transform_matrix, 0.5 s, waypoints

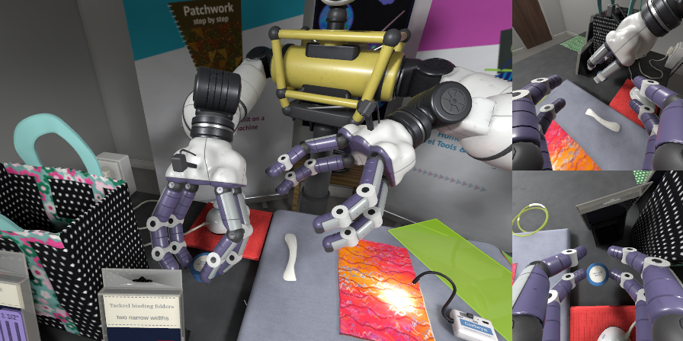R 934 79 100, 51 23 -83, 29 -95 -8, 44, tips 29 -35 235, 29 35 234, -29 38 236, -29 -39 236. L 770 210 199, 72 -51 -47, -58 -82 0, 155, tips 29 90 234, 29 -90 234, -29 -90 234, -29 90 234. Camera 1172 356 499, -74 -47 -49, -54 84 2
right matrix: 0.809 0.294 0.510 0.934 0.204 -0.953 0.226 0.079 0.552 -0.079 -0.830 0.100; gripper: 0.044; thumb: 0.029 -0.035 0.235; index: 0.029 0.035 0.234; middle: -0.029 0.038 0.236; ring: -0.029 -0.039 0.236
left matrix: 0.386 -0.576 0.720 0.770 -0.269 -0.817 -0.509 0.210 0.882 0.003 -0.471 0.199; gripper: 0.155; thumb: 0.029 0.090 0.234; index: 0.029 -0.090 0.234; middle: -0.029 -0.090 0.234; ring: -0.029 0.090 0.234

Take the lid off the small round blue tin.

right matrix: 0.803 0.510 0.309 0.899 0.346 -0.821 0.455 0.103 0.486 -0.258 -0.835 0.143; thumb: 0.029 -0.034 0.234; index: 0.029 0.034 0.235; middle: -0.029 0.024 0.232; ring: -0.029 -0.023 0.232
left matrix: 0.385 -0.569 0.727 0.843 -0.265 -0.822 -0.503 0.123 0.884 0.001 -0.468 0.164; index: 0.029 -0.091 0.234; middle: -0.029 -0.091 0.234
